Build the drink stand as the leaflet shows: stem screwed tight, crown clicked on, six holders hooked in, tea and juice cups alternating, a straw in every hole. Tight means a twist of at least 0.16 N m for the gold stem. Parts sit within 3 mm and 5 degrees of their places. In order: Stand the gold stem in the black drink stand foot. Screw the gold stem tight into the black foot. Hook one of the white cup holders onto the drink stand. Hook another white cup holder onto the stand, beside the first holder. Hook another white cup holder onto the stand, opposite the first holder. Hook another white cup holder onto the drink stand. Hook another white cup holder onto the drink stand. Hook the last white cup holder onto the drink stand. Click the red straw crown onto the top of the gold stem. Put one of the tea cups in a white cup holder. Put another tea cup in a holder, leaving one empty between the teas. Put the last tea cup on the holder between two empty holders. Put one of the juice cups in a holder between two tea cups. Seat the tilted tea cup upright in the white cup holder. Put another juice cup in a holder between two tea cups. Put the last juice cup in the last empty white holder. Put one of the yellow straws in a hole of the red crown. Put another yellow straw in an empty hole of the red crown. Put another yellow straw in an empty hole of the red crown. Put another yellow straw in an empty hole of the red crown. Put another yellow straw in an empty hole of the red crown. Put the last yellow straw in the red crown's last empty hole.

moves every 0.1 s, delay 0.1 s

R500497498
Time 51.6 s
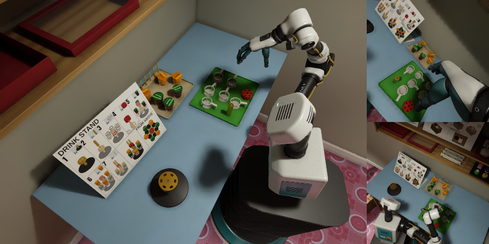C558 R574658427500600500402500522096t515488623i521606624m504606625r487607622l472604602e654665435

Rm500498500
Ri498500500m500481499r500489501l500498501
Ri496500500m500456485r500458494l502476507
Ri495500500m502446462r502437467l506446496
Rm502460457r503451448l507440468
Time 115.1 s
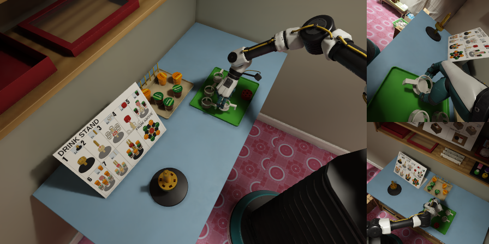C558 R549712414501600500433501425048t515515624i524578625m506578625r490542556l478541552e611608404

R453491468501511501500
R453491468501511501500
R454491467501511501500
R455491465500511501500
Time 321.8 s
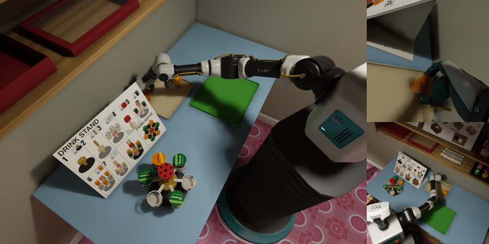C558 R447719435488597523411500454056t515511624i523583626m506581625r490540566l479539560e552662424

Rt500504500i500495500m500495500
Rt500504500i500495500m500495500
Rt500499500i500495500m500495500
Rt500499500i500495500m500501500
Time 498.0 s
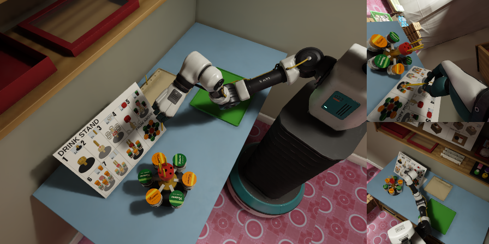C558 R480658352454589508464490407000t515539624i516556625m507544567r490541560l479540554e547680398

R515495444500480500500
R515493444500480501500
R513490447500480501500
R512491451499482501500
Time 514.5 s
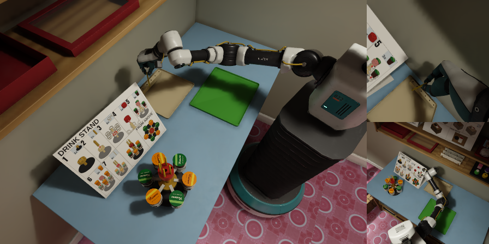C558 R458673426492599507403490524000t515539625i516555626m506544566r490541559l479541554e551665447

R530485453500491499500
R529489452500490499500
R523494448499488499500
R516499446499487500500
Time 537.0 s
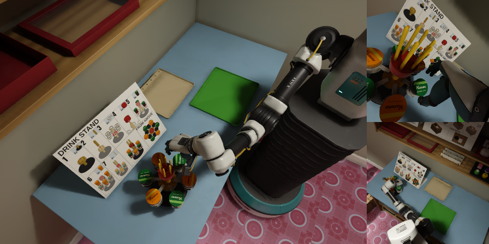C558 R494693332500600499416500555068t515505624i524588625m506588625r490540566l478539560e577672362

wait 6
Ri499501500m500499500
Rt501496501i498506501m499487496
Rt500490500i495512500m499466480
Rt500486499i494513499m500461462
Rt500488498i494510498m501473460
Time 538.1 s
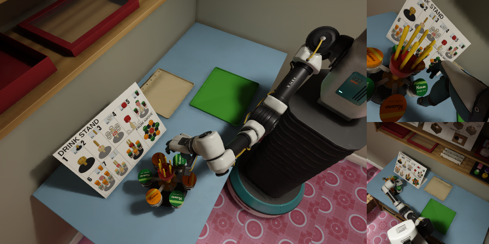C558 R494693332500600499416500555068t515500625i521596626m505571619r490540566l478539560e577672362

Rm501489475
hold
Rm500499494
Rt500499500m500500495
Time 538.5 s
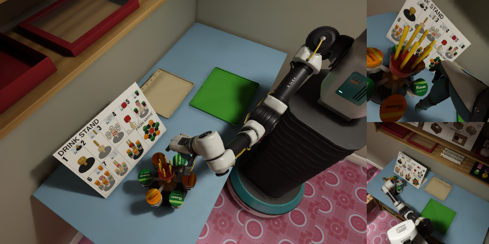C558 R494693332500600499416500555070t515489623i516604624m506543579r490540566l478539560e577672362

R501497500t500508501i499496501
R499493500500497499500t500516501i499488501
R496487500499493498500t500514501i500488500
R494479499498488497500i500491499
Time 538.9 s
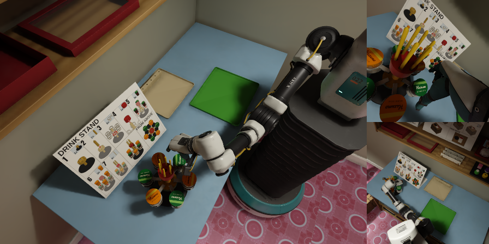C558 R494692332500600499416501554061t515494624i515598626m506543574r490540566l478539560e577672362

R492474499498485496500i500491499
R491471498498482496500t500502498i500487500
R490470498499481496500t500509499i500487500
R491470497499481496500t500511500i500488500
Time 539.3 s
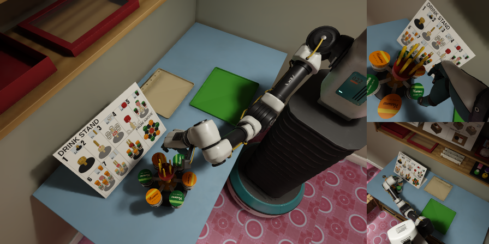C558 R491683332506600498407506536044t515504624i515583625m506543574r490540566l478539560e572668363

R491470497499481496500t500512500i500495500
R492472496499481497500t500510500i500496500
R492473495500480499500t500509500i500496500
R493475494500480500500t501500500
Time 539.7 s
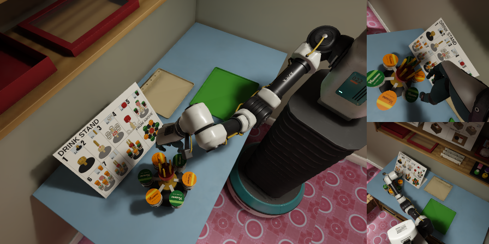C558 R487672330512599499401512510025t515518624i515573625m506543574r490540566l478539560e566661364

R494476494500481501500t500501500i500498500
R496478493500481500500t500502500i500498500
R497480493500481500500t500509499i501493499m500500498r500500499l500501498
R497482492500480500500t500501500i500499500m500501500r500500501l501500500
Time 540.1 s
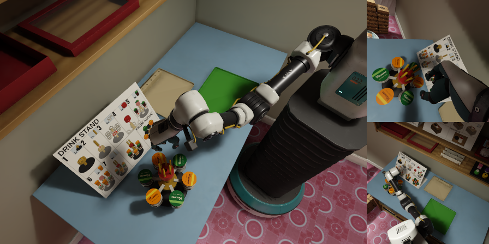C558 R484664328512599503402512484020t515521624i515570625m506543574r490540566l479539560e561654364

R498484491500480500500t500506499i500495499m500500499r500500499l501500499
R499486489499481500500t500499500i499503500m500500501r500500501l500500501
R500488488499481500500m500500501
R501490488500481500500l500500501
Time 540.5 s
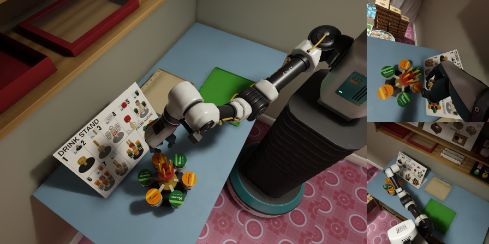C558 R482658325511599506410512458013t515527624i516566625m506543573r490540565l479539559e558648364

R502491489500481500500
R502493490500483500500
R501494491499485501500
R501500493500489501500
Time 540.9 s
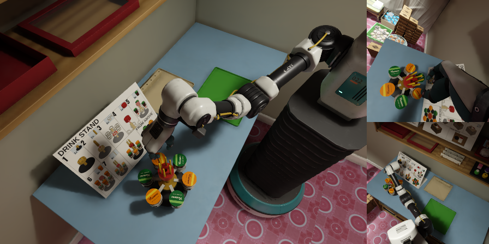C558 R482655320509599508424513436016t515525624i515569625m506544574r490540566l479539560e557642363

R502503495500492500500
R502503497
hold
hold
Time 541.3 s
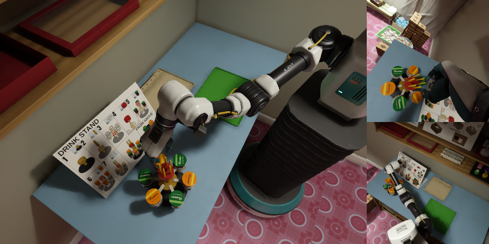C558 R482656318508599510432513427016t515525624i515569625m506544574r490540566l479539560e556640363

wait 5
R502500500
R502502500500499500500
R503504499
R502504499
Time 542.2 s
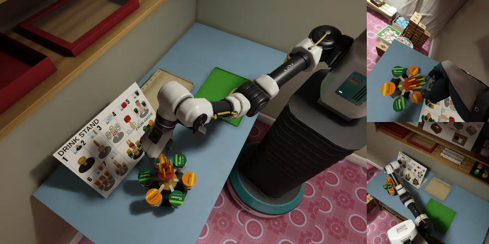C558 R482657318508599509433512427016t515525624i515569625m506544574r490540566l479539560e556641363

R502504499
R502504500
R502503500
R502503500
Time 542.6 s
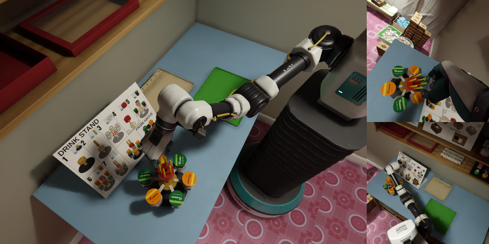C558 R482659317508599509433512427016t515525624i515569625m506544574r490540566l479539560e557642364

R502502500
R502501500499500501500
R502498500500500500500i500501501
hold
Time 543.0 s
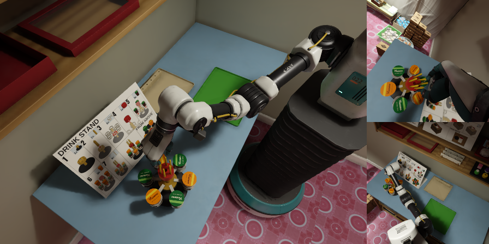C558 R482660317508599509433512427016t515525624i515568625m506544574r490540566l479539560e557644364

Ri500502501
hold
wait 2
R501499499i499501500
R501499498
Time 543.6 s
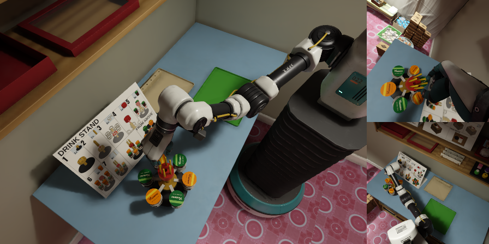C558 R482660317508599509433512427016t515525624i515569626m506544574r490540566l479539560e557643364

R501499497
R501499496
R500499496
R501499497
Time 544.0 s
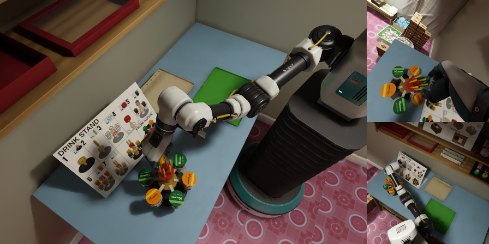C558 R481660316508599509433512427016t515525624i515569625m506544574r490540566l479539560e557642363

hold
hold
R501499500
hold
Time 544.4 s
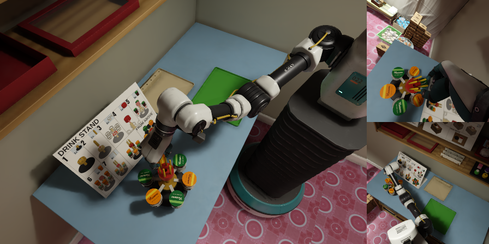C558 R481660315508599509433512427016t515525624i515569625m506544574r490540566l479539560e557641363

Ri500502500
hold
hold
R502498500i500501500
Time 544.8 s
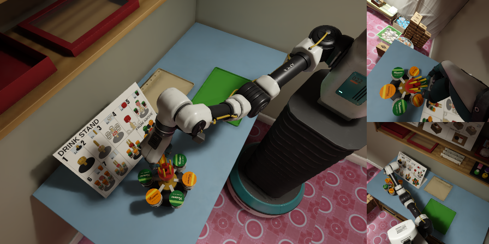C558 R481660315508599509433512427017t515525624i515570625m506544574r490540566l479539560e557641363

R502497500
hold
R502496500
R502493500i500499500
R502489500
R502485500
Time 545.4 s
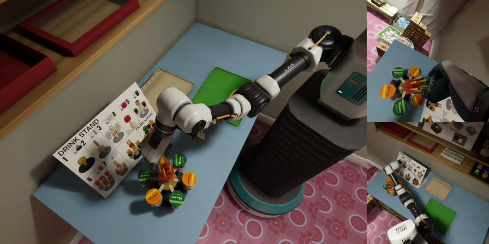C558 R481659315508599509433512427017t515525624i515570625m506544574r490540566l479539560e557640362

R502483500
R502484500
R502489501
R502493501
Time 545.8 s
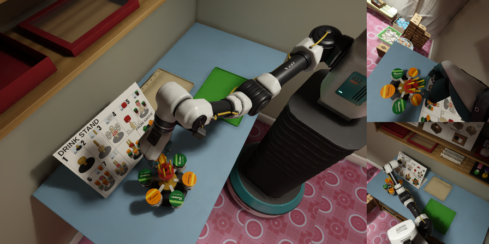C558 R481654315508599509433512427017t515525624i515570625m506544574r490540566l479539560e556636362

hold
hold
R502498500
hold
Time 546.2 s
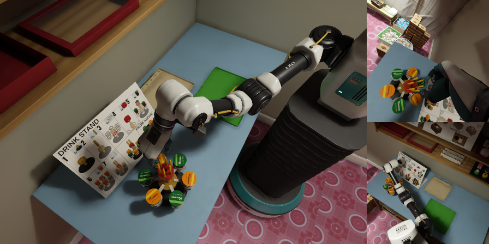C558 R481653315508599509433512427017t515525624i515570625m506544574r490540566l479539560e556636362

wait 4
R505497509500498500500t500487500i500513500
R508496520500496500500t500475500i500524500
R511497532500493500500i500522500
R513500538500492500500t500487500
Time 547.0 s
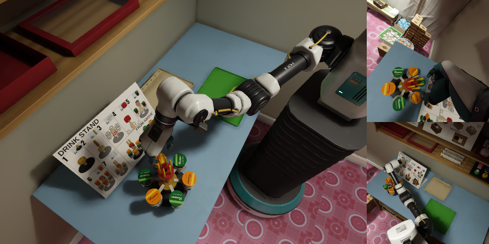C558 R482652319508599509435512425035t515513624i515582626m506544574r490540566l479539560e555639364

R514505543500491500500
R515510545500490500500
R515516546500490500500
R515520543500490499500
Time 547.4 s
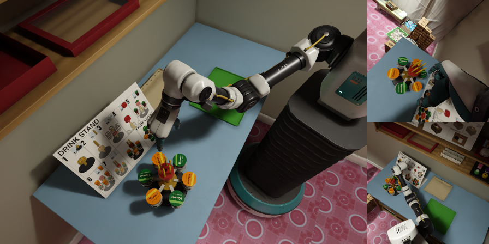C558 R487654335506599510444511418054t515499624i515594625m506544574r490540566l479539560e553652376

R513522538500491499500
R511522531500493499500
R509518523500495499500
R507513516500496499500
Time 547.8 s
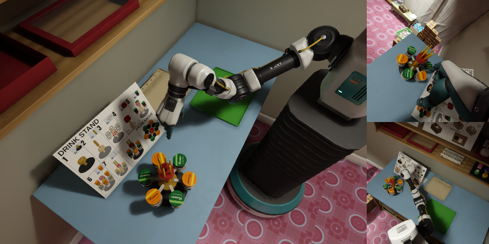C558 R491663350504599511454512412054t515499624i515594625m506544574r490540566l479539560e552663395

R504507509
hold
hold
R502498500
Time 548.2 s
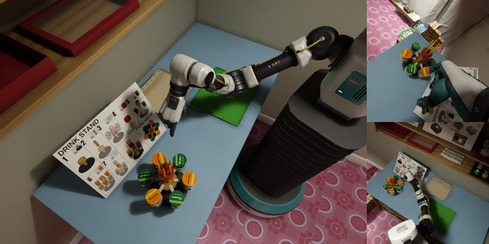C558 R493668355505599511458512410054t515499624i515594625m506544574r490540566l479539560e553666403

hold
hold
hold
hold
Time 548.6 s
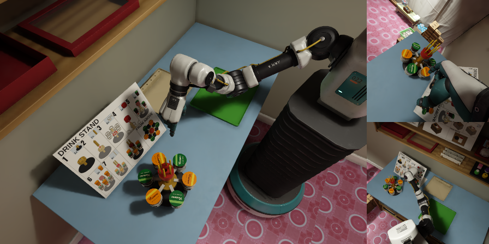C558 R493668355505599511457512410054t515499624i515594625m506544574r490540566l479539560e553666403

hold
hold
hold
hold
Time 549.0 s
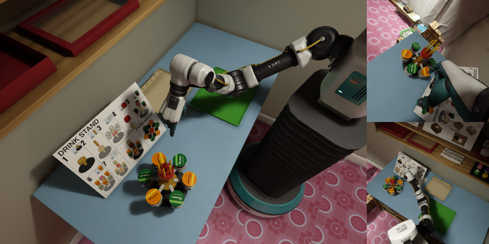C558 R493668355505599511457512410054t515499624i515594625m506544574r490540566l479539560e553666403

hold
hold
hold
hold
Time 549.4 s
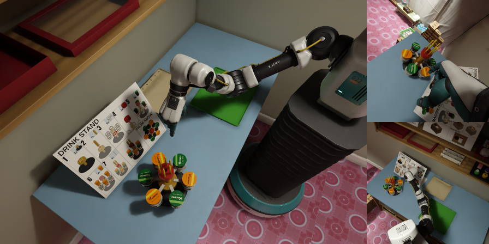C558 R493668355505599511457512410054t515499624i515594625m506544574r490540566l479539560e553666403

done
